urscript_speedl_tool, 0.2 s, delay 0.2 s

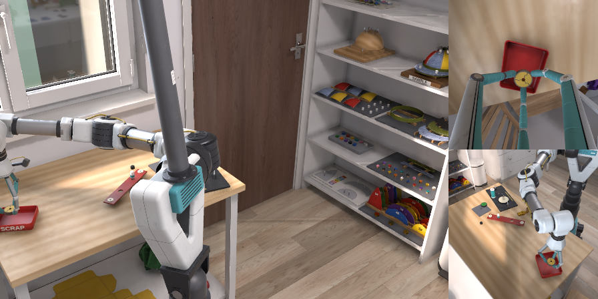R -728 1011 1389, 0 100 1, -17 1 -98, 38, tips 0 -25 199, 22 13 200, -23 14 200. Base. Camera 1854, 0 49 87, 100 -1 0

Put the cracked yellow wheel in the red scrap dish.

speedl(in_tool([0.003, -0.012, 0.001, -0.02, -0.01, 0.00]), a=5)
rq_move(220)
set_thumb([0.000, 0.000, 0.000])
set_index([0.000, 0.000, 0.000])
set_middle([0.000, 0.000, 0.000])
set_base([-0.002, -0.006, 0.00])
